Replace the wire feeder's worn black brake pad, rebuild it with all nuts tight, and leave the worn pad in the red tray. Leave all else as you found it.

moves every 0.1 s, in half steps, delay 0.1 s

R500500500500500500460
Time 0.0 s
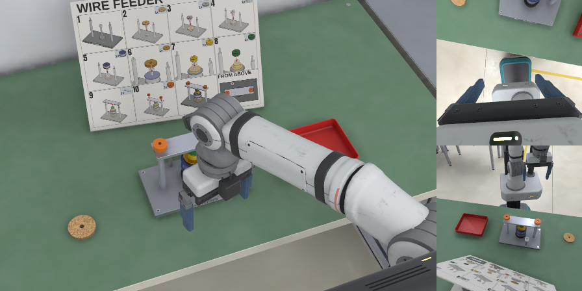C549 R502757435500600500580500560110e571687373

R494498515500526500460
R484496539500564500460
R475496557500594500460
R472496562500604500460
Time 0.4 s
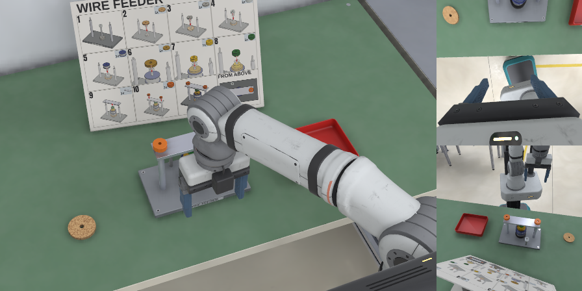C549 R500756440500600500594500534086e568687376

R474494563500608500463
R474496563502608501500
R474498563502608501500
R474498561500608500500
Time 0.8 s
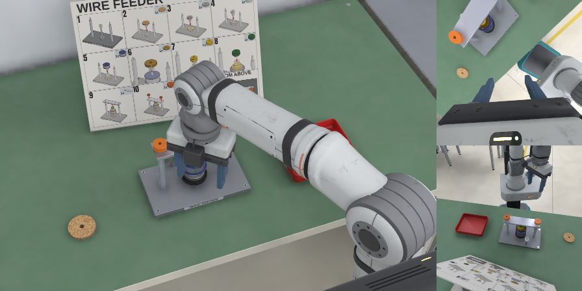C549 R494755453500600500591500458061e559687385

R474498563500608500500
R473500565502608501500
R474500563502608501500
R474502561500608500500
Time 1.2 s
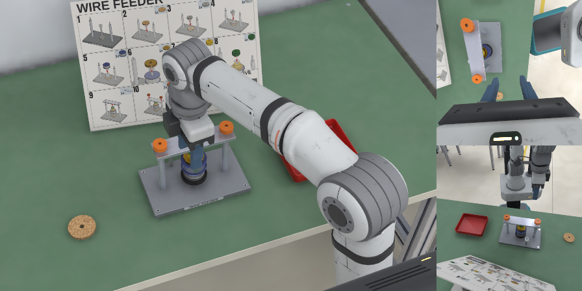C549 R489755464500600500544500410045e551689395

R474510558500606500500
R476520553502602501500
R485518537502574501500
R493508517500536500500
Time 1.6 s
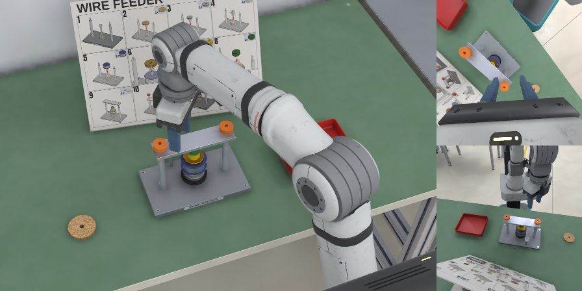C549 R483758477500600500463500407045e543692405

R498500504
hold
hold
R486510509500504500500
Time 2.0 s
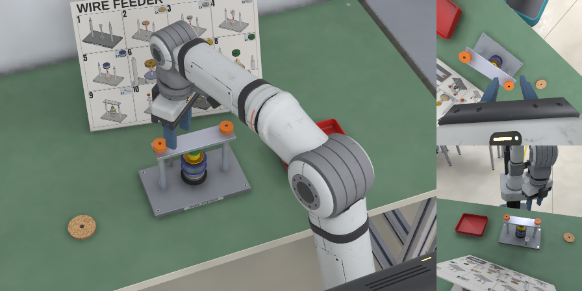C549 R483758479500600499455499411045e542693407

R464524522500510500500
R452544531500516500500
R455560530500518500500
R469558520502516501500
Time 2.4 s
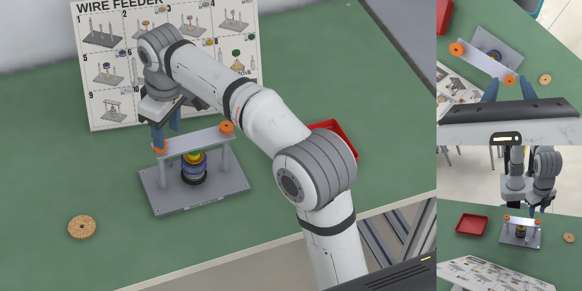C549 R476765483500600499448499414045e537696412

R484548509502512501500
R497528501
R503512499500502500500
hold
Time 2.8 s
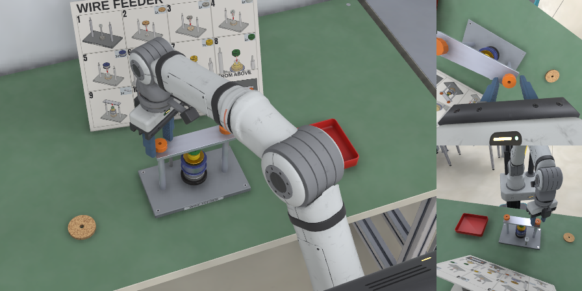C549 R473773485500600500442500418045e533699416

R500498500
R500498500500500500474
R500498500500470500500
R500500500500422500500
R500498500500388500500
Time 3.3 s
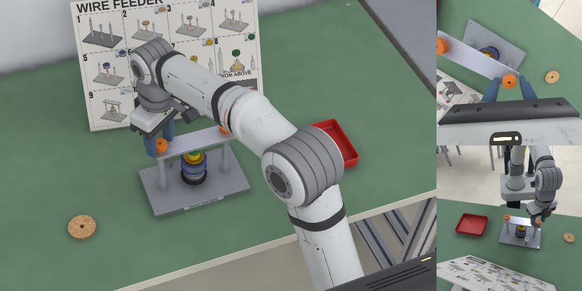C549 R473773485500600500448500414039e533699416

R500498500500376500500
R502498501500374500500
R502498501500374500500
R502498501500376500500
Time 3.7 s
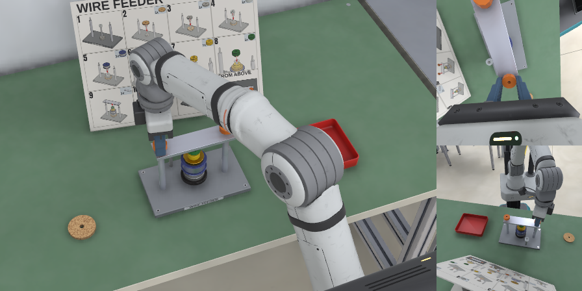C549 R473773485500600500529500404028e533699416

R501498503500376500500
R501498503500376500500
R501498503500376500500
R501498503500376500500
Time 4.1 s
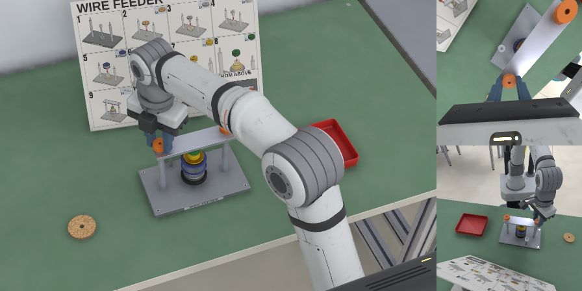C549 R473773484500600500593500463028e533699416

R499496502500374500500
R498496504500374500500
R498496504500376500500
R498496504500376500500
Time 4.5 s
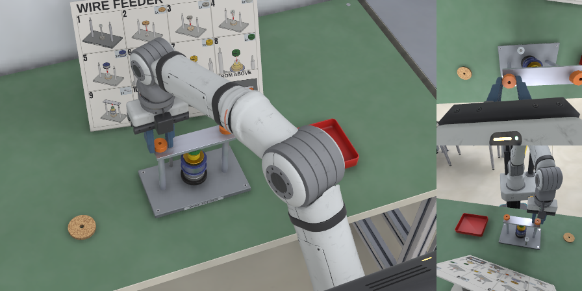C549 R473773484500600500587500550028e533699416

R496496503500376500500
R496496503500374500500
R497496501499374502500
R497496501499376502500
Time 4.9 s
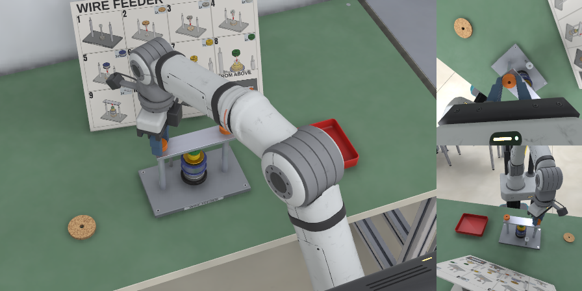C549 R473773485501600500516500599028e533699416

R497496501499376502500
R497494501499376502500
R497494501499374502500
R498494499500374500500
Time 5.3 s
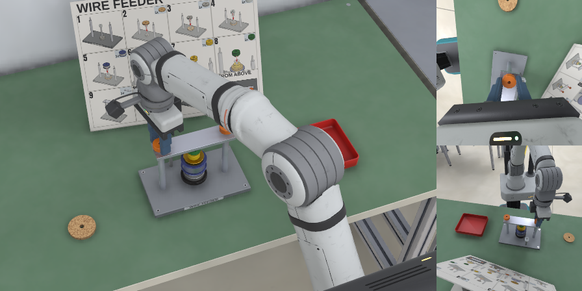C549 R473773485501600500433500574028e533699416

R498494499500376500500
R498494499500376500500
R498494499500376500500
R498494499500406500500
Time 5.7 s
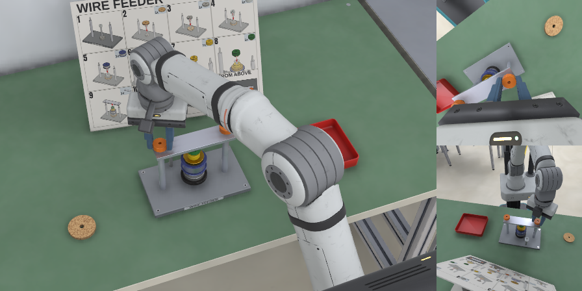C549 R473773485500600500400500494028e533699416

R498494499500454500500
hold
hold
R500494500500508500510
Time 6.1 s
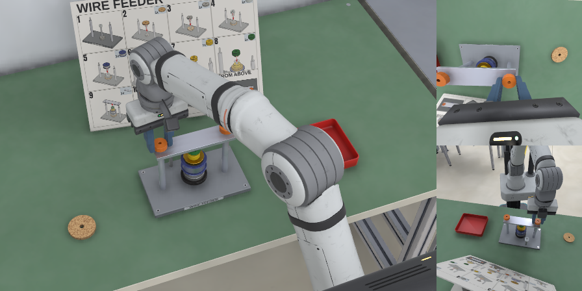C549 R473773485500600500411500454028e533699416

R500496500500550500509
R500500500500596500500
R501504498500620500500
R501504498500626500500
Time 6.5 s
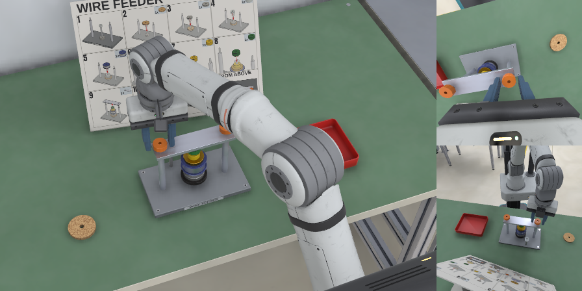C549 R473772485500600500403500475037e533699416

R501500498500626500500
R500500500500624500500
R500500500500624500500
R500500500500624500500
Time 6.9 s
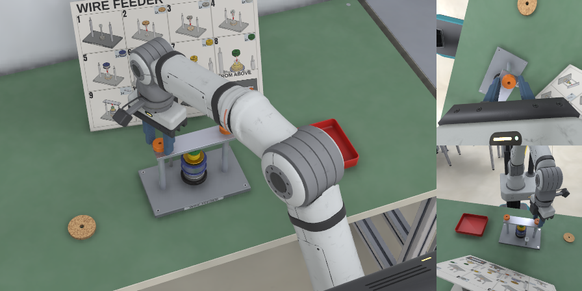C549 R473773485500600500427500568037e533699416

R500498500500624500500
R500500500500624500500
R500500500500626500500
R500500500500626500500
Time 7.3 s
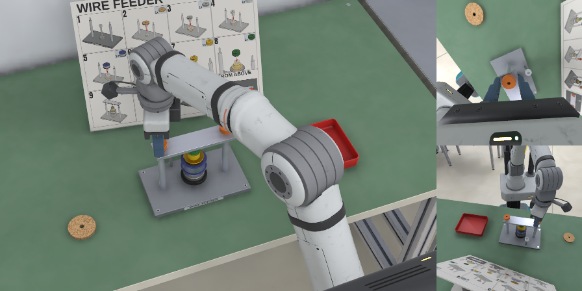C549 R473773485500600500507500600037e533699416

R500498500500624500500
R501500498500624500500
R501500498500624500500
R500500500500624500500
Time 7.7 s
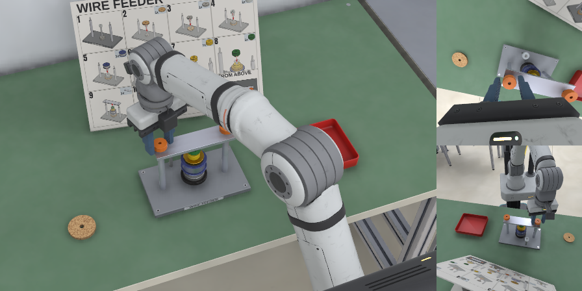C549 R473773485500600500582500557037e533699416

R500498500500624500500
R500498500500624500500
R500498500500624500500
R500500500500626500500
